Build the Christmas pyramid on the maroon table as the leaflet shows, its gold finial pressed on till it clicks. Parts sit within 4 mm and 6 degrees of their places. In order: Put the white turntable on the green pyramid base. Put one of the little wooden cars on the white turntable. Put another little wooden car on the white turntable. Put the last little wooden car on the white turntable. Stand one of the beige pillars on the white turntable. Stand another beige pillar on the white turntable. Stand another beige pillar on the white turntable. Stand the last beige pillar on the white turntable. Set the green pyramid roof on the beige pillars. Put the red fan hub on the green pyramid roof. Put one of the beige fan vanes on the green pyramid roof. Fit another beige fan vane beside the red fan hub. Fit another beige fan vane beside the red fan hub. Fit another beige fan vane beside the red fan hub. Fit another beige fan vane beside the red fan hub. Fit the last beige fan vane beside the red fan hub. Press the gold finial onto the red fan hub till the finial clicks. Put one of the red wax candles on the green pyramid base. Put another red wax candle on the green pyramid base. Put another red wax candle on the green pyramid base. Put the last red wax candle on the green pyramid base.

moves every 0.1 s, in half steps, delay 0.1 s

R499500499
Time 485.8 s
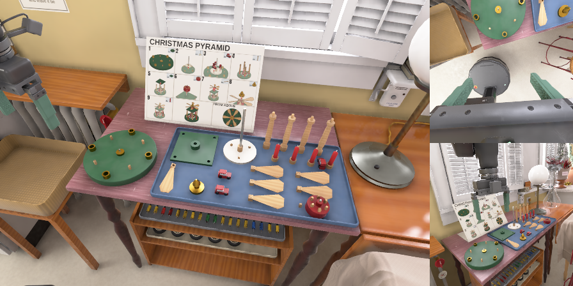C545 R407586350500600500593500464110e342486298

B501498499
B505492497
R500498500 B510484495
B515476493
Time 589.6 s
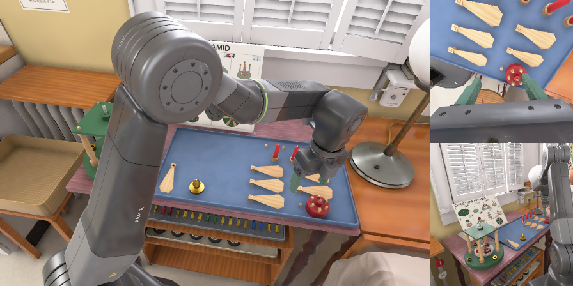C545 R561639347499600499596502530078e486540317

R526540492
R506524497
hold
hold
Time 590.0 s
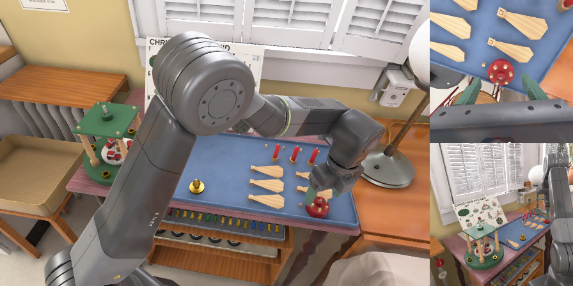C545 R572648344499600500595501530078e495545319

hold
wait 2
R496496501
hold
hold
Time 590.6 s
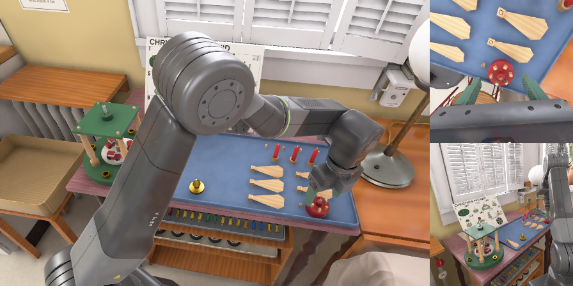C545 R572648344500600500595500530078e494545319

R497498500
hold
R497500500
R496510498
R496524498
R496538498
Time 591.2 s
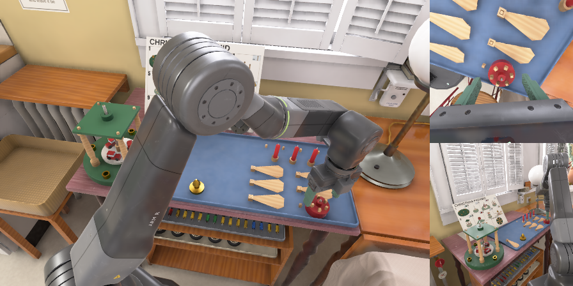C545 R571649344500600500595500530078e494545319

R499544499
R499538499
R497526500
R497512500
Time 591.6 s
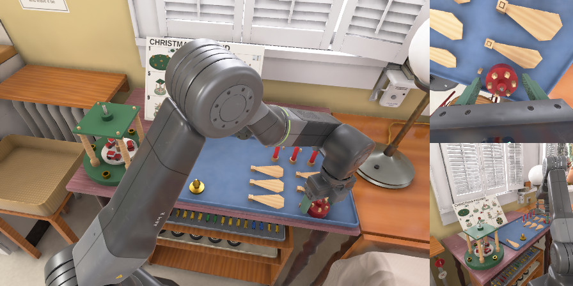C545 R571658344500600500595500530078e498548321

hold
hold
R497498500500500500476
hold
hold
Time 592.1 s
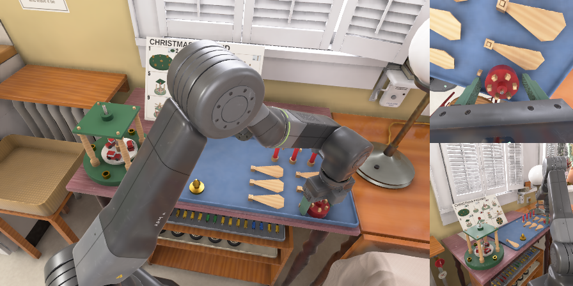C545 R571659344500600500595500530078e498548321

hold
hold
R499498499
R499498499500500500495
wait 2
R496476501
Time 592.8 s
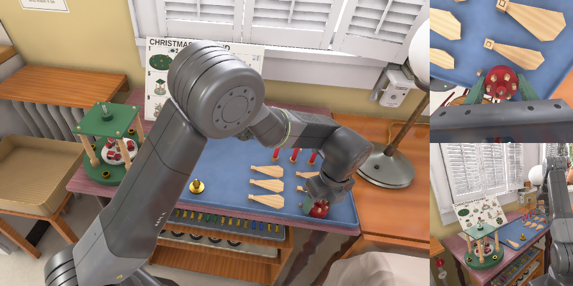C545 R571659344500600500595500530059e498548321

R487454504
R460442513500496500500
R429442523500492500500
R403444534500490500500
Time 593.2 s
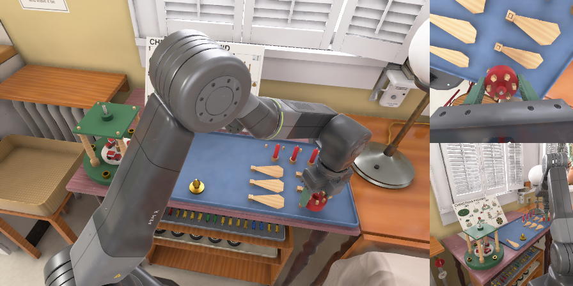C545 R566650346500600500595500532059e493544320

R389448539499488501500
R384452541499486501500
R381454540499486501500
R380454539499488501500
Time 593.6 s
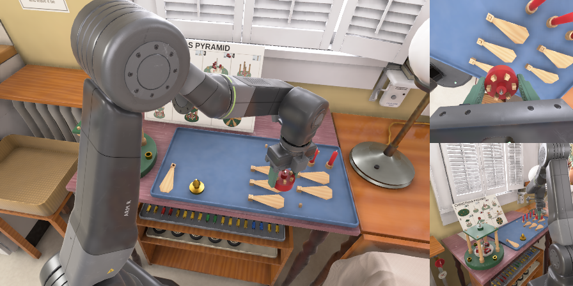C545 R546641353500600499592500539059e475535317

R380454539499488501500
R381456540500486503500
R381456540500486503500
R381456538501488501500
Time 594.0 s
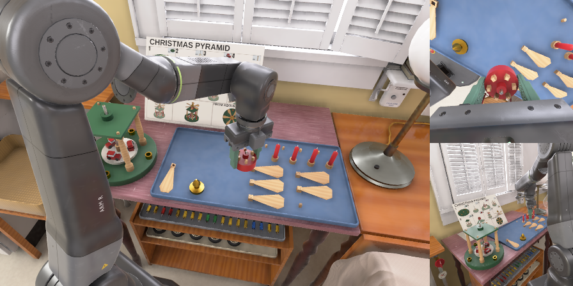C545 R517630363500600498587501549059e458528311

R381456538501488501500
R381456538501486501500
R381456540501486501500
R380456539500486503500
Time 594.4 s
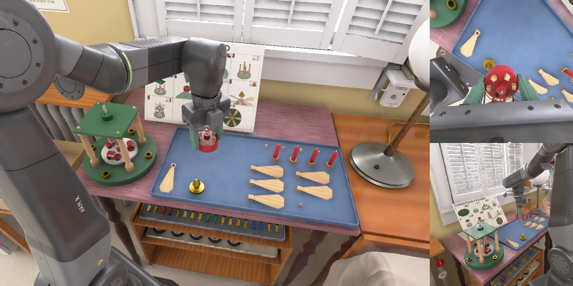C545 R492621371500600499582501557059e446525303

R380456539500486503500
R381456538501486501500
R381456538501486501500
R380458536501488501500
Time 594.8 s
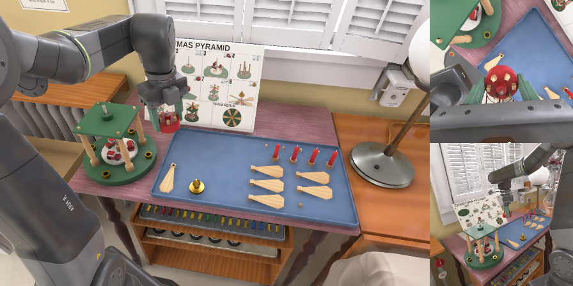C545 R469613379500600499576501565059e440524297

R379460538501488501500
R379460538503486500500
R381464538503486500500
R390476532501488501500
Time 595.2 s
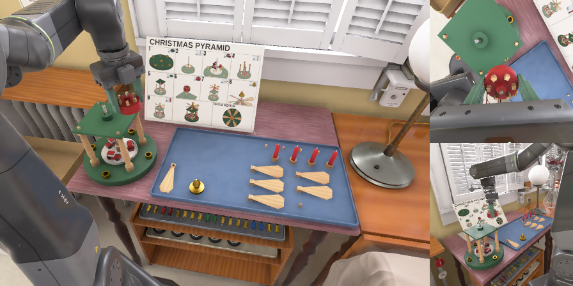C545 R444604386501600500570500572059e438524297

R406490528501490501500
R439510519501494501500
R471526511
R494522503
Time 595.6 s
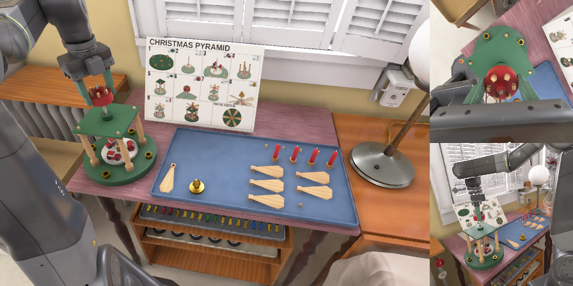C545 R423603392501600501564499577059e435525302

R500508500500498500500
hold
hold
hold
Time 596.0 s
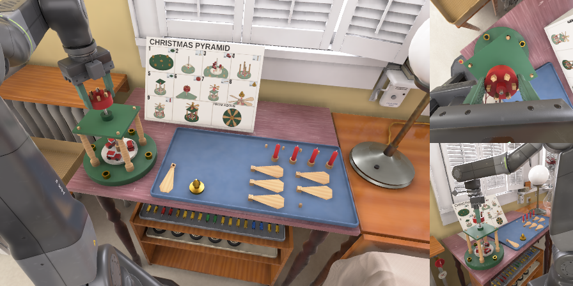C545 R423605393500600501564499577059e434525303

hold
R503500497
R506500497
hold
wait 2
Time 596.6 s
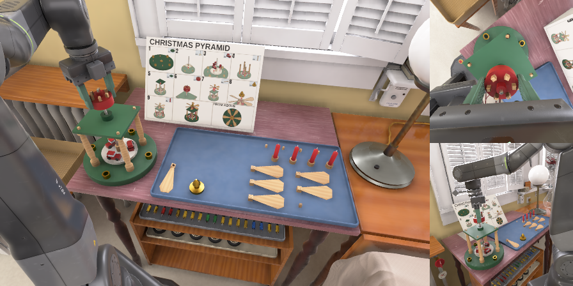C545 R424605392500600501564499577059e434525303

R500502500
R500506500
R500508500
R501510499
R501510499
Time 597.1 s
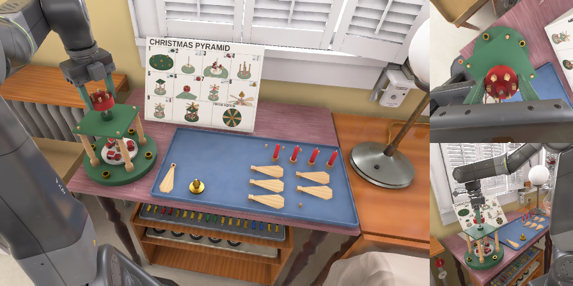C545 R423606393501600501564499577059e434525303

R501510499
R500510497
R500508497
R501508499
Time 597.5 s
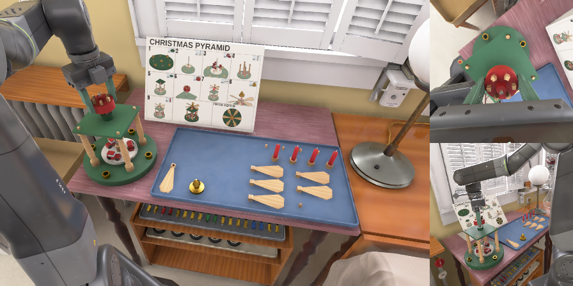C545 R423608393501600501564499577059e434525304

R501510499
R501510499
R501508499
R501506499
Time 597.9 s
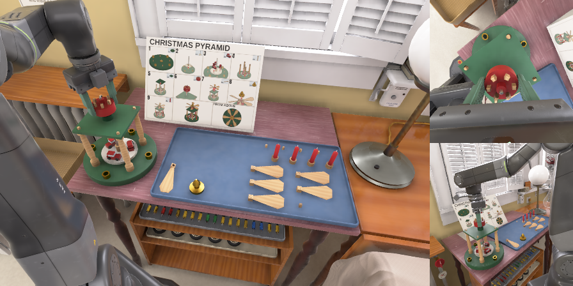C545 R423611393500600501564499577059e434525304

hold
hold
R500502500500502500510
hold
hold
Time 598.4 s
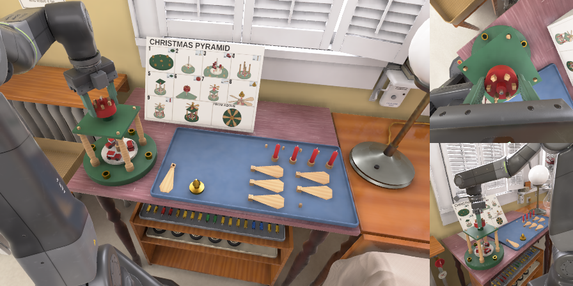C545 R423612393501600501564499577059e434525305

R501502499
hold
hold
R501486499
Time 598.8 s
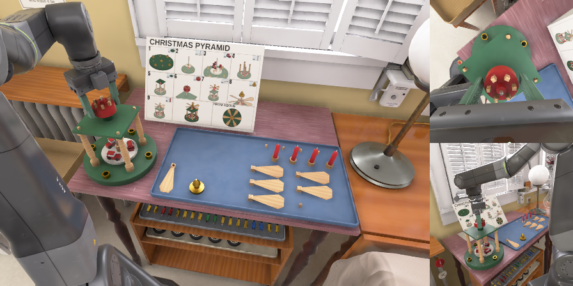C545 R423612393501600500564499577069e434526305

R501462499
R506446497501502501500
R516440496503508500500
R543450493506526497500
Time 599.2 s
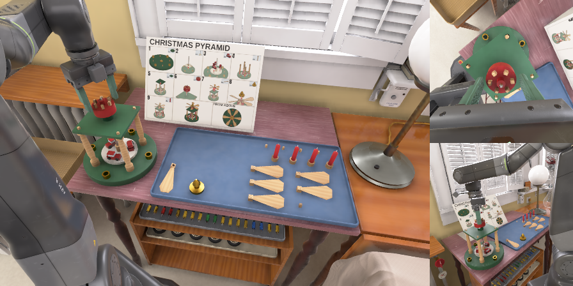C545 R424605393500600501565499576069e434525303

R580466488510550496500
R604492487514566495500
R611518489517572492500
R608538492516574491460
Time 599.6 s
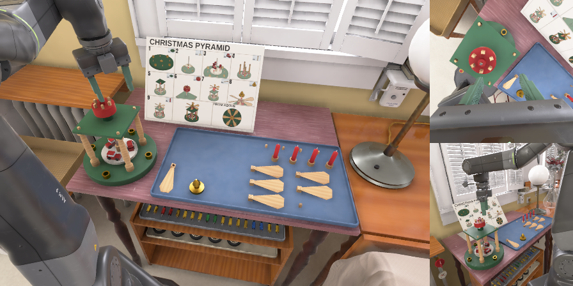C545 R439598391504600507586493551069e437524295

R605550492516574491460
R602556492516574488460
R602558492516574488500
R602560492517574489500
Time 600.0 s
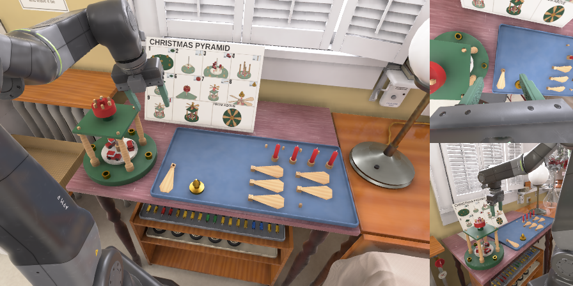C545 R461608389517598513599483497069e439524294

R602560489519574491500
R602560486517574489465
R602560486519574488500
R602562486519574488500
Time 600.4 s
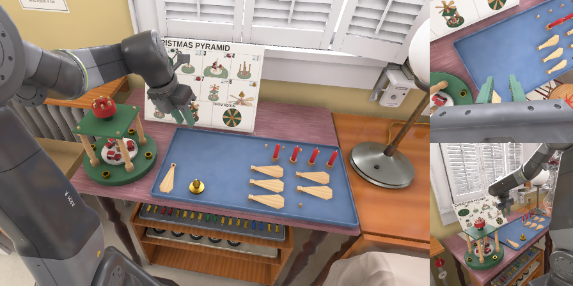C545 R483620387531594512580481444029e441525301

R601562484520574489500
R601562484520574489500
R601562482519574488500
R598564482519572488500
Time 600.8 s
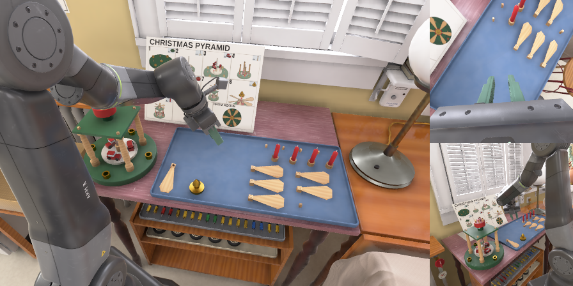C545 R502632384542591506543486411025e447528314

R598568482520568489500
R581566484514552492500
R555558489509530495500
R530538494
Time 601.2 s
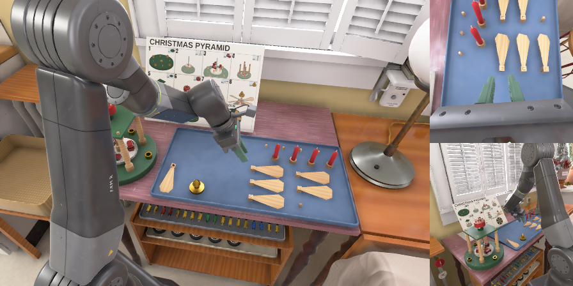C545 R525648380548587493489498401025e458534329

R513516496501502499500
R501502499
hold
hold
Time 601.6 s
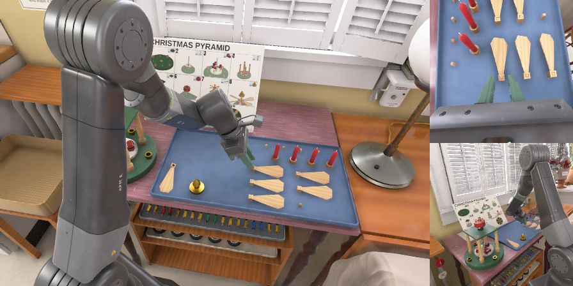C545 R529653379549587492484500401025e462537333

hold
hold
R496498498
hold
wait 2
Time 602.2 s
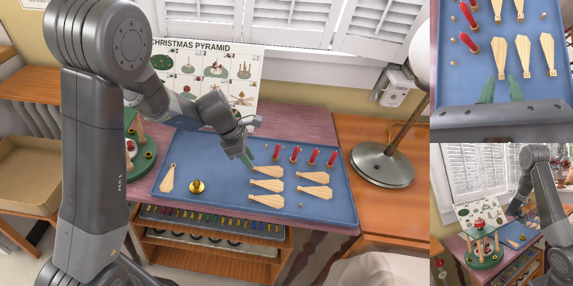C545 R529653379549587492484500401025e462537333

R506504497500502500500
R511512497
R516524496500502500500
R517528495
R511518495
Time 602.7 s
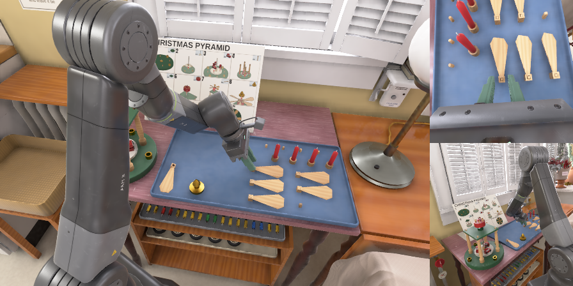C545 R531656379549587491483500401025e464538335

R503506497
hold
R499498499500500500484
hold
hold
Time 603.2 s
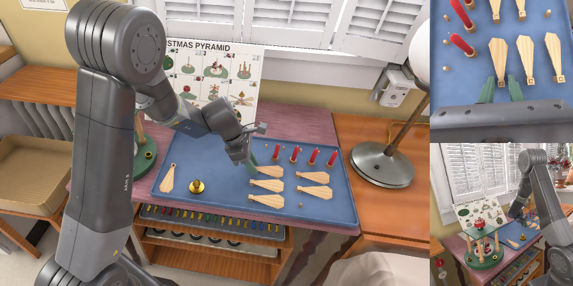C545 R533658378549587491483500401025e465539336

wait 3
R499498499500500500496
hold
hold
R500494500
R500488500
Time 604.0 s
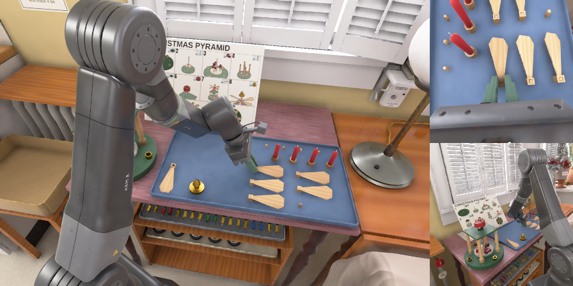C545 R533658378549587491483500402013e465539336

R499484499
R499482499
R499480499
R499480499
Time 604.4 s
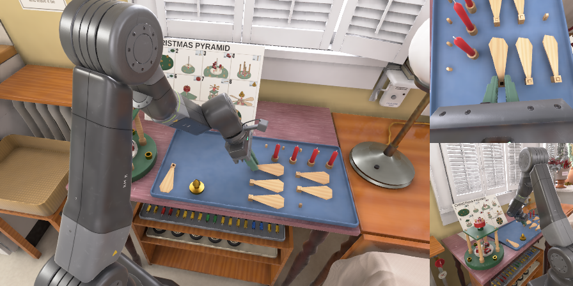C545 R533655378549587491483500402013e464538335

hold
R499496499
hold
hold
R490476498500494500500
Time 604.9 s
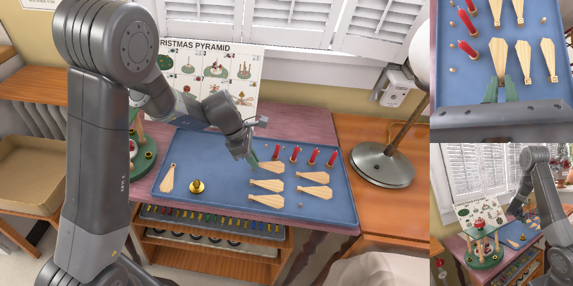C545 R533653379549587491483500402013e464537334

R476452501500488500500
R446436507500474500500
R419432513499458499500
R400432520499446501500
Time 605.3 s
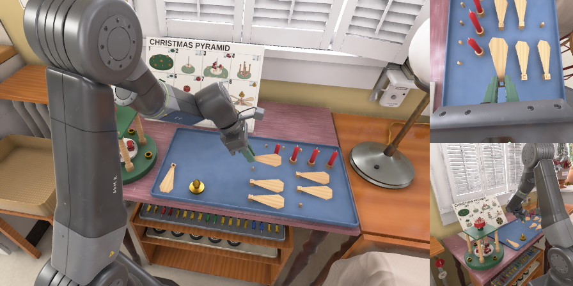C545 R527645379550587496493500400013e458533326

R393436524499440501500
R390438527499438501500
R387440526499436501500
R386440525500436503500
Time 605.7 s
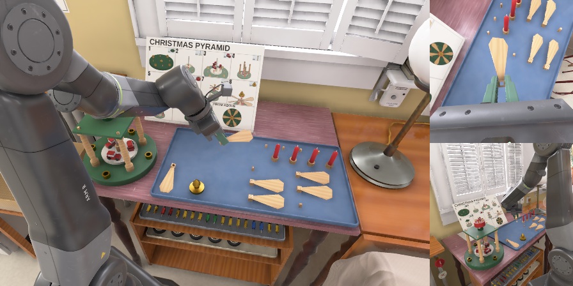C545 R504631384547587516535498406013e445526308

R386440525500436503500
R385442526500436503500
R383442525500434500500
R382442524500434500500
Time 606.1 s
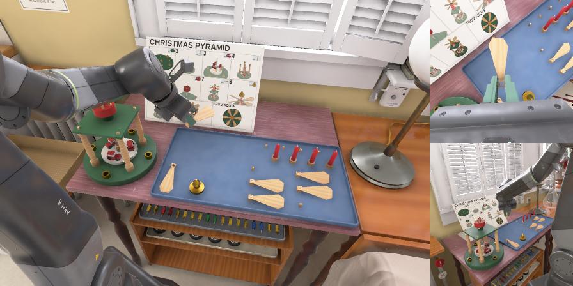C545 R483619389536587534570498429013e439524291

R381442522501434501500
R381442522501434501500
R379442521501436501500
R378446519501436501500
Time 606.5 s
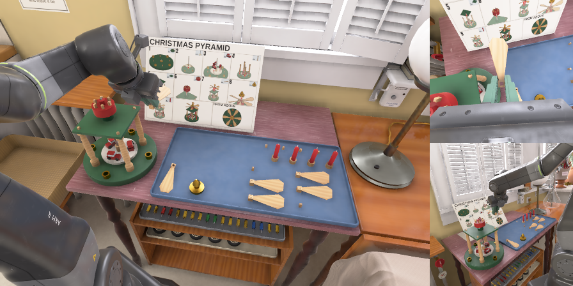C545 R454605394514587548597498476013e440524280

R379452518503434500500
R391466515503440500500
R406486511501452501500
R442510508499470501500
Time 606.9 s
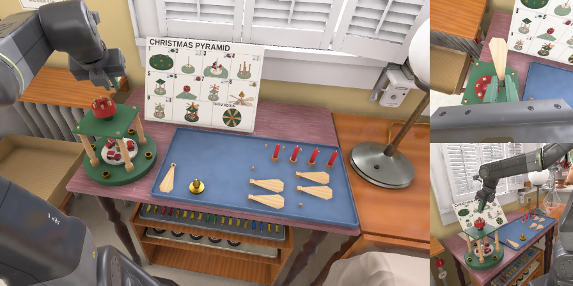C545 R429596398491586551598497521013e441524278

R476528504499486501500
R493522501
hold
hold
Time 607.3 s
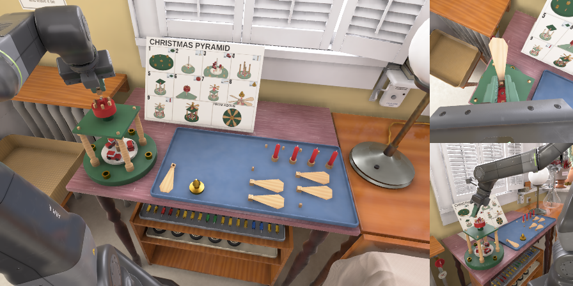C545 R421599399484586548594498535013e441524282

R503500500
hold
R501504501
R501508501
R501512501499500501500
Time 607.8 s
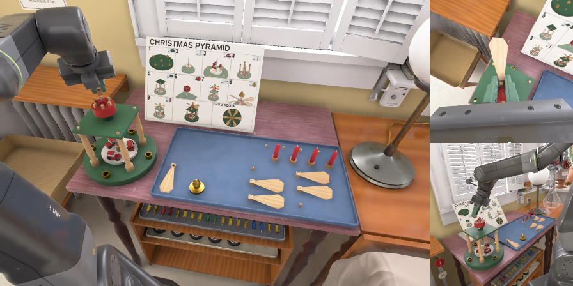C545 R421600399484586548594498535013e441524282

R501512501
R500510500
R500510500
R501510499
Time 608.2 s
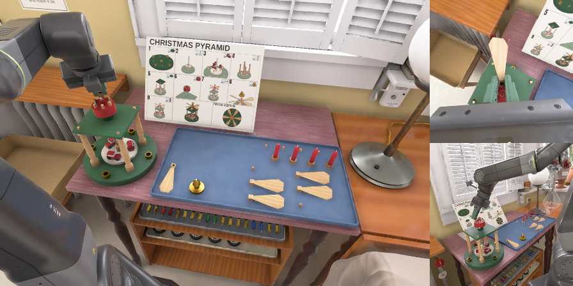C545 R421602399483586548594499535013e440524283

R501510499
R501510499
R500506500
hold
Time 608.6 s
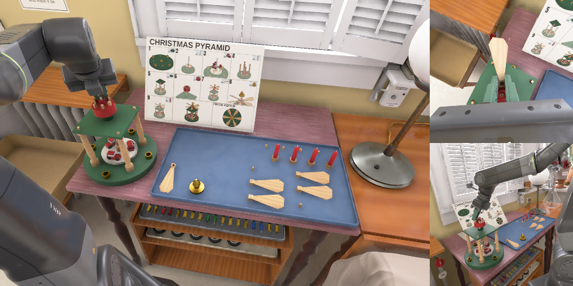C545 R421604399483586548594499535013e440524284

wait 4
R501500499
hold
hold
R503500500500500500510
R503500500500500500505
hold
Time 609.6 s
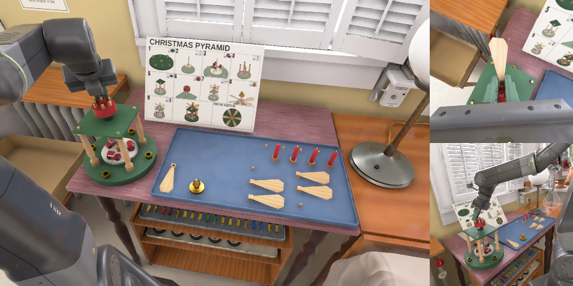C545 R422605399483586548594499535013e440524284

R500500500
hold
R503488492500502500500
R510472482
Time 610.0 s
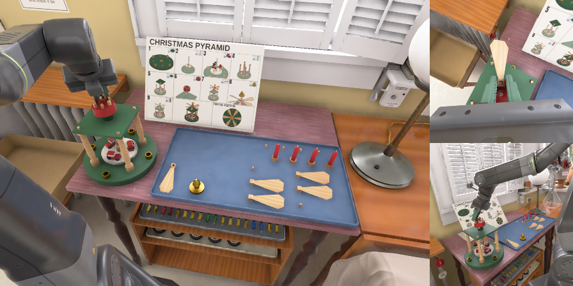C545 R422605399483586548594499535018e440524284

R533466471497512503500
R568476464493528507500
R597498463488544508500
R616522465486556511508
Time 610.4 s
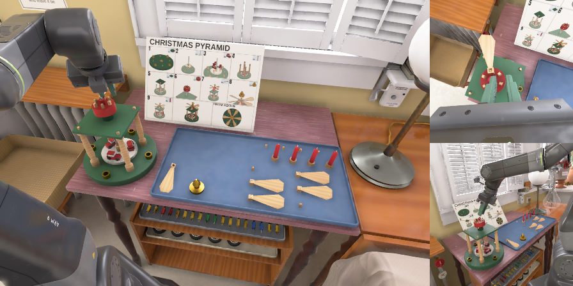C545 R432599393487587547598503521018e441524277

R620540469484562512500
R620552469484564512500
R618558471483564511500
R618558471483564511500
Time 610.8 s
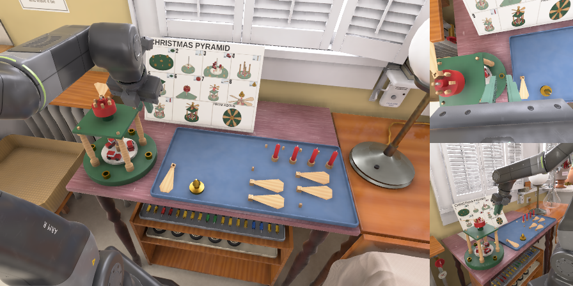C545 R457608386499592540596512475021e439525276

R617560472484564512500
R615560471484564512500
R616560468484564512500
R616560468483566511500
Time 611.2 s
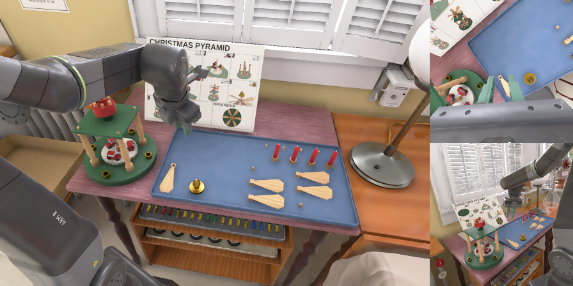C545 R482620379505596527573515433026e439524288

R613560468483566511500
R613560468486564511500
R613560468486564511500
R611560466486564511500
